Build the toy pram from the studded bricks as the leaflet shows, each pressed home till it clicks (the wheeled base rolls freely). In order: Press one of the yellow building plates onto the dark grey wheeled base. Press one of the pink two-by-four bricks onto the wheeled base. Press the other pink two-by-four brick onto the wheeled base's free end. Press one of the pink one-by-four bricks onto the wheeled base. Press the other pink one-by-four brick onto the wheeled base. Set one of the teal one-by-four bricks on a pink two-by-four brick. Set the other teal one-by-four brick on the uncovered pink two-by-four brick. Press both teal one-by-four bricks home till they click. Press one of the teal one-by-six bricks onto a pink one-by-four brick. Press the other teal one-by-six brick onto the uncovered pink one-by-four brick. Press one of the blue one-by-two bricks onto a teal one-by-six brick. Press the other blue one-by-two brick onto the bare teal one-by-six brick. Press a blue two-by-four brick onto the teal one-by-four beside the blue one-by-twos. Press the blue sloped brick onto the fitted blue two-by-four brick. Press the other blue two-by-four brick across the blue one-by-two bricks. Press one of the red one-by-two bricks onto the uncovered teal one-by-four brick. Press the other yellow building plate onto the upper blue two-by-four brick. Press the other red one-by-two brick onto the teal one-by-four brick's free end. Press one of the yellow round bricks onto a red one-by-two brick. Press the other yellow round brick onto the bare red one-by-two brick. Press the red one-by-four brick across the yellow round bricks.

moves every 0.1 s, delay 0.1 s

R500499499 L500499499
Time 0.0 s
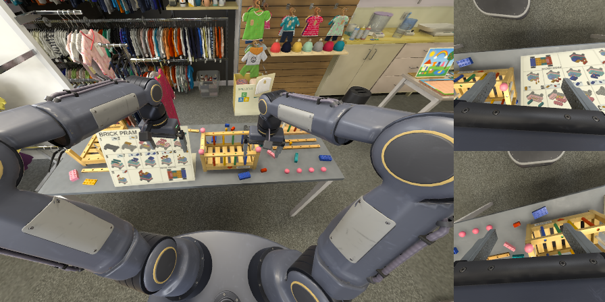C551 R533623343500600500401500511110e560535276 L447613343500600500401500511110e425535270

B500502500
B501507501
R500500499 B502515502
L499500499 B503522504
B504530505
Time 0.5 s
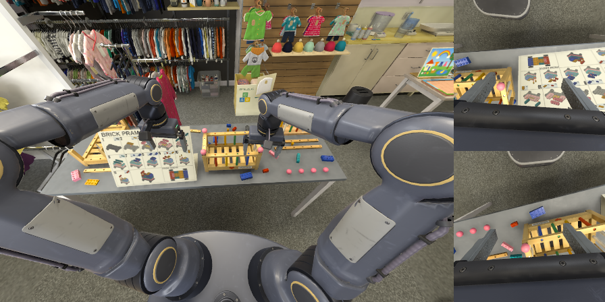C551 R533623344500600500401500511110e559535276 L446613343500600500401500511110e424535270

B504536506
B505542506
B506549508
B507555509
B507559509
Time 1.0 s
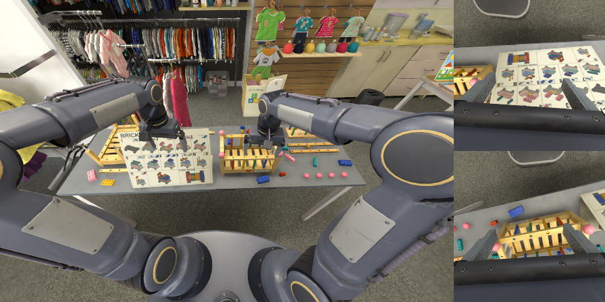C551 R533623343500600500401500511110e563535275 L446613343500600500401500511110e427535270

B507564510
B508567511
B508571511
B509572511
B509573511
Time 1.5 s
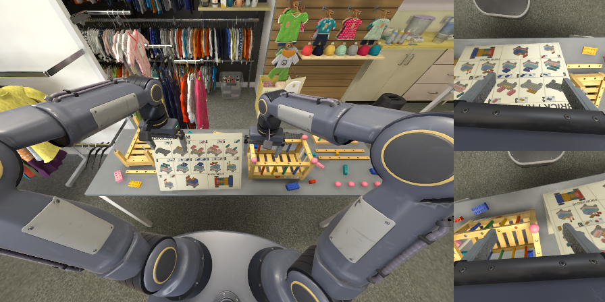C551 R533623343500600500401500511110e560535276 L446613343500600500401500511110e425535270

B509574512
B508575512
B509575512
B509572511
B508569511
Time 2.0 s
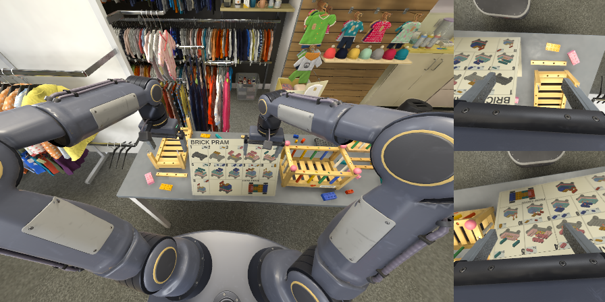C551 R533623343500600500401500511110e564535275 L447613343500600500401500511110e429535269

B508567511
B507563510
B507559509
B506553508
B506548508
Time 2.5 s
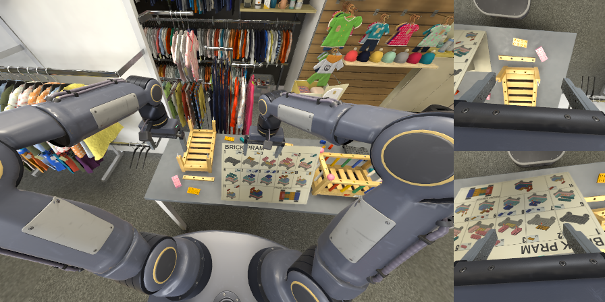C551 R533623343500600500401500511110e563535275 L447613343500600500401500511110e428535269

B505541507
B505535506
B504529504
B502520503
B501513502
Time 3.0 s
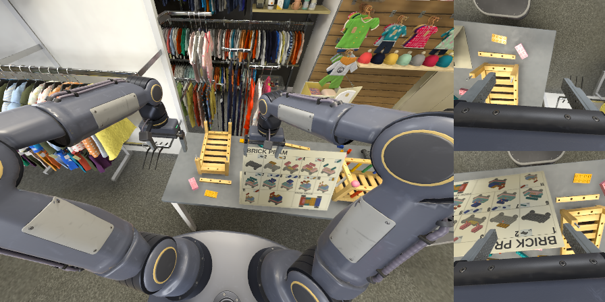C551 R534623343500600500401500511110e562535275 L447613343500600500401500511110e427535270

B501506501
hold
hold
hold
hold
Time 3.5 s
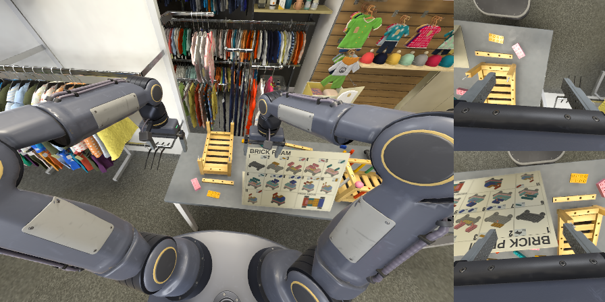C551 R533623343500600500401500511110e560535276 L447613343500600500401500511110e425535270

L503505498500504500460
L508513497500510500460
L515524495500518500460
L519533493500524500500
L523539492500529500500
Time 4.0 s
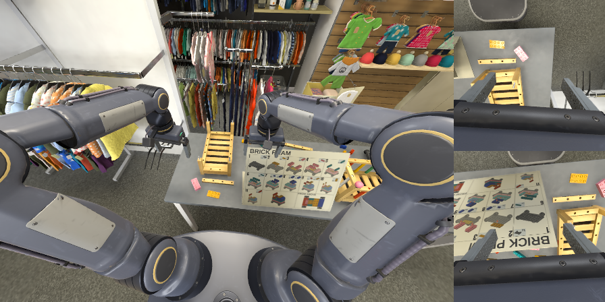C551 R533623343500600500401500511110e560535276 L451620342500600500404500529102e425535272

L524542492500531500460
L524543492501532500460
L525544492501532499467
L525544492500532499500
L525543492500532500500
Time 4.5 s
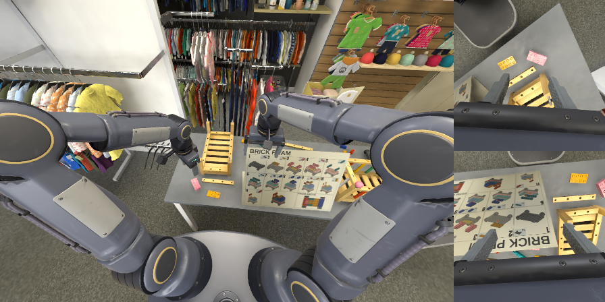C551 R533623343500600500401500511110e560535276 L463643338500600500434500575058e428537283

L525543492500532500500
L525543492500532500500
L525544492500532499500
L524544491501532499500
L522542492501529500500
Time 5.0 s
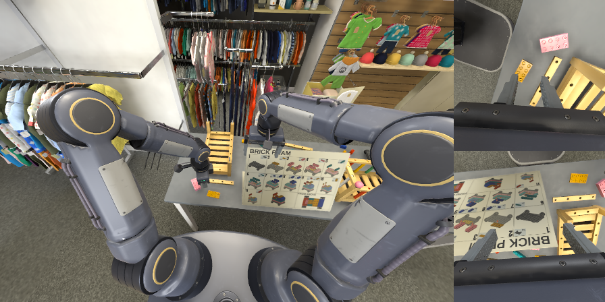C551 R533623343500600500401500511110e560535276 L474664335500600499481501598037e436545303

L520538493501526500500
L515529495500520500500
L510519497500513500500
L504509498
L501502499
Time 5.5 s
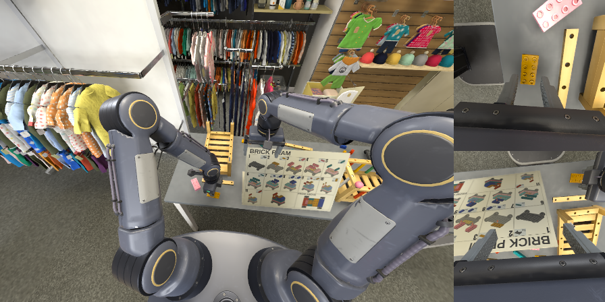C551 R533623343500600500401500511110e560535276 L484682332500600500524501597037e447555317

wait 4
L500499499
hold
hold
L498507498
L497515498500501500500
L498519498
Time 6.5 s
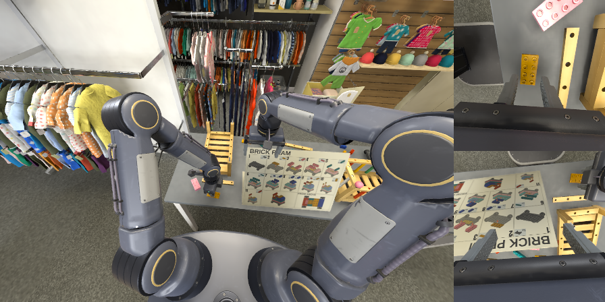C551 R533623343500600500401500511110e560535276 L484683332500600500523500597037e449556318

L499517499500500500476
L499510499
L498503500
L499500500
hold
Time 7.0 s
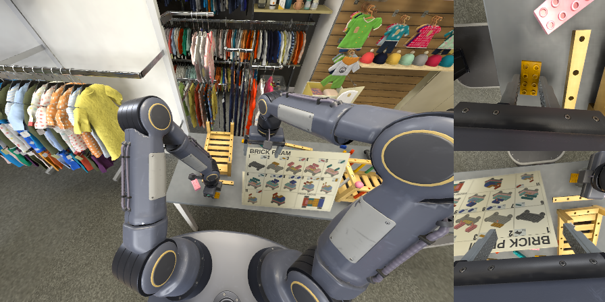C551 R533623343500600500401500511110e560535276 L483690331500600499524501597025e452560322

hold
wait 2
R495502494500496500460 L499492499
R488505488500490500500 L497482499
R478511481500482500500 L490471500
R470516476500476500500 L481464502
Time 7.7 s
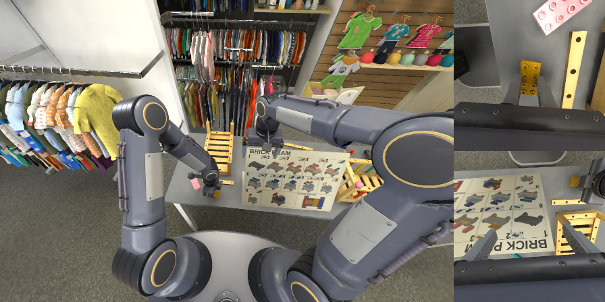C551 R532624342500600500400500507110e560535275 L482688331500600500524500597025e450557320

R465521474500471500500 L467465507
R462523475500469500500 L456469511
R461525479500468500500 L450474517500500500500
R460527483500466500500 L449476523
R461527488500467501500 L453483529
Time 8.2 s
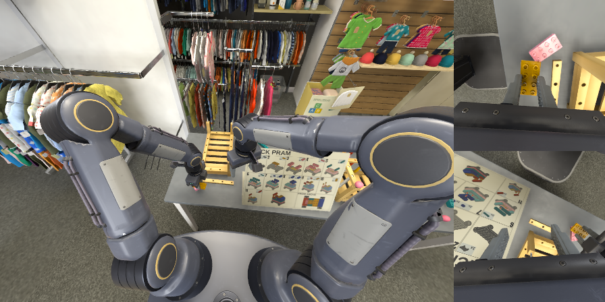C551 R513636330501600500411501454070e555536278 L464670337500600500524500597025e429549306

R461527491500467501500 L456488537
R461527496500467501500 L463494545
R462527500500467500500 L471498550
R462528505500468500500 L479499555
R462528508500467501500 L487499557
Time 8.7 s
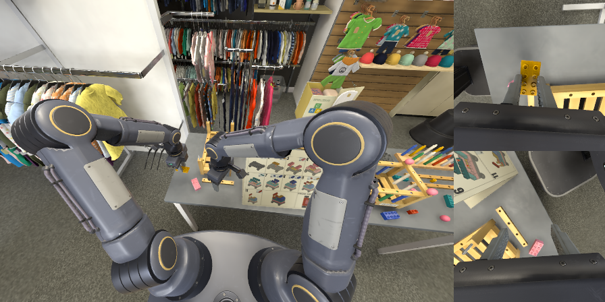C551 R493650327501600500452500412070e542542291 L444665357500600499524501597025e419553305

R463528513500467501500 L495499555
R463528517501467501500 L500499550
R462529522501468501500 L502499538
R463531525501468500500 L503499524
R468533525500471500500 L502499511
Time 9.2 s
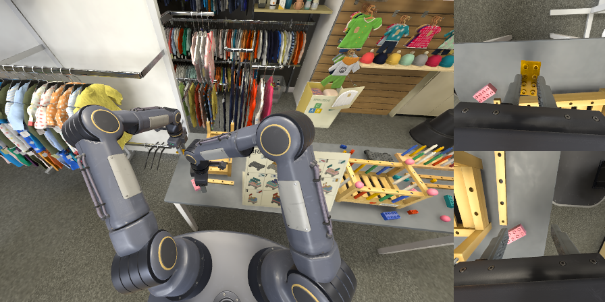C551 R473665334500600500510500400070e528559306 L440665383500600499524501597025e421566319

R474533523500476500500
R483526517501484501500
R490518511501490501500
R496508505
R499503501
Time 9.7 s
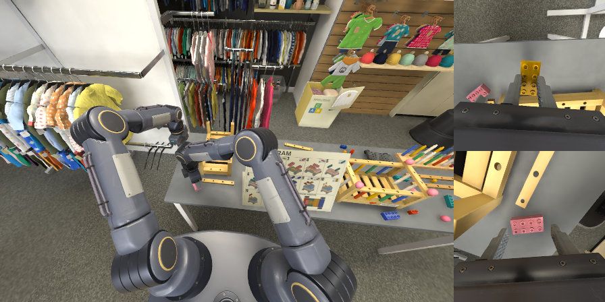C551 R461679344501600500544499410070e518578315 L441665386500600500524500597025e422567321

L501499499
hold
hold
hold
R501498499
L502499499
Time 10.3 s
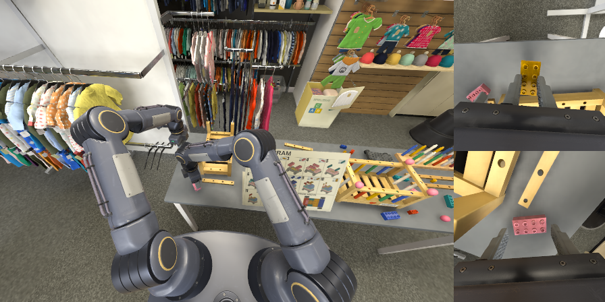C551 R460681345500600500546500411070e518579315 L441665386500600500524500597025e422567321

R502498498
hold
R501499499
hold
R500503499
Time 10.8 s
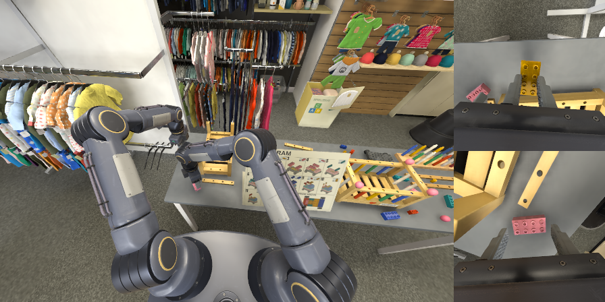C551 R460681345500600500546500411070e518578315 L441665386500600500524500597025e422567321

R498508498
R498512498500499500500
R499513498
R501511498500500500475
R501505499
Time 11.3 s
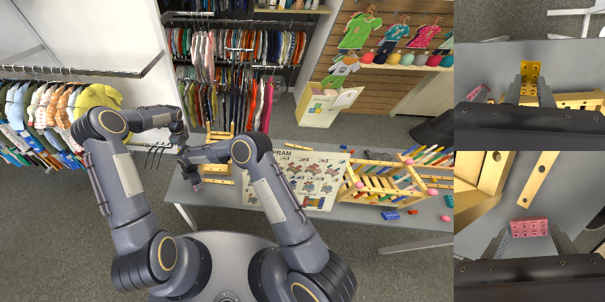C551 R459686345500600500547499412070e516581315 L441665386500600500524500597025e422567321

R502501500
hold
R501499499
hold
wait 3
R501491499
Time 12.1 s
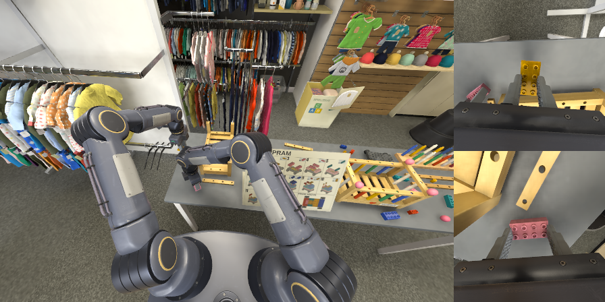C551 R460687345500600500547500412057e516582316 L441665386500600500524500597025e422567321

R502480499
R504465500
R507454500500501500500
R510446501500502500500
R514442502500502500500
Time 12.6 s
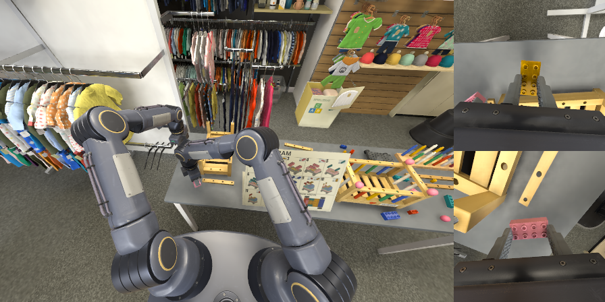C551 R460677345500600500546500411057e520574314 L441665386500600500524500597025e422567321

R518440503500503500500
R522443503500503500500
R527446504500504500500
R534449506500505500500
R541457507500507500500
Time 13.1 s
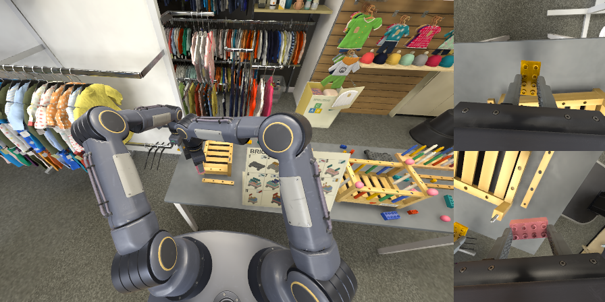C551 R471644347500600500541501409057e533558307 L441665386500600500524500597025e422567321

R546462508500507500500
R551465510500508499500
R552467510499508499500
R553469510499508500500
R554471510500509500500
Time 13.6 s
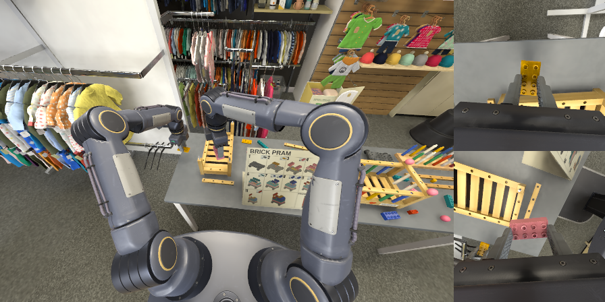C551 R494625352500600500529500404057e550548299 L441665387500600500524500597025e422567321

R555478510500509500500
R557484510500509500500
R560491511500509499500
R560496511500509499500
R561498512500510500500
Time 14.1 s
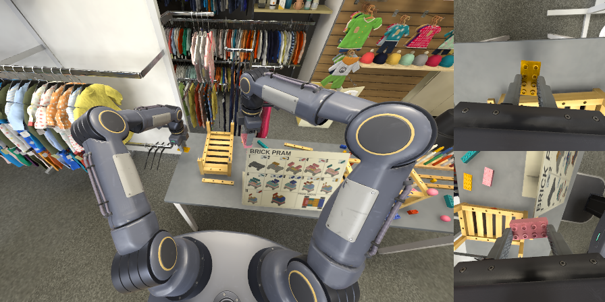C551 R520614357499600500515500401057e565544292 L441665387500600500524500597025e422567321

R560499511500510500500
R561499511501510500500
R561501511501510499500
R559503511500509500500
R558508511500509500500 L500499499
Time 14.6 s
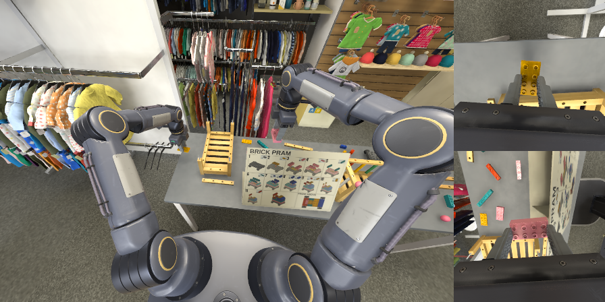C551 R555614364500600500495500400057e575545288 L441665387500600500524500597025e422567321

R557518511500509500500
R552527510500508499500
R542534508500507499500
R535535506501506499500
R526530504501504500500
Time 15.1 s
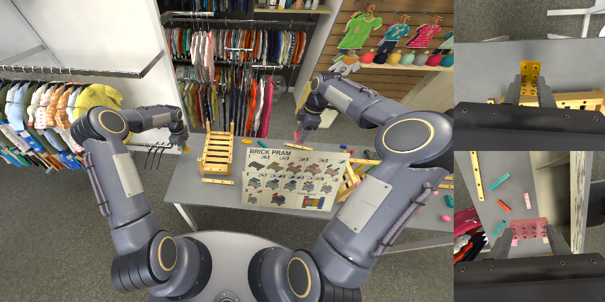C551 R580623369500600499482499402057e583550292 L441665386500600500524500597025e422567321

R516520502500503500500
R507510501
hold
hold
hold
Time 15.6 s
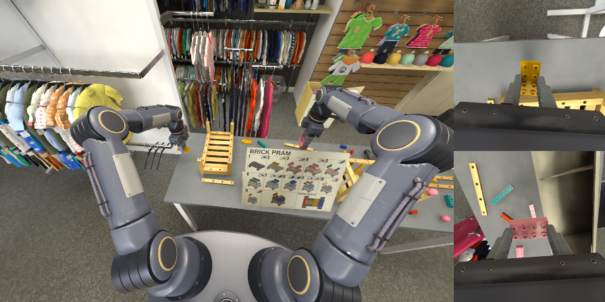C551 R590634371500600500476500403057e586554295 L441665386500600500524500597025e422567321

L500499499
hold
R499499498
hold
R499499499
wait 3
B501497500
B502491500
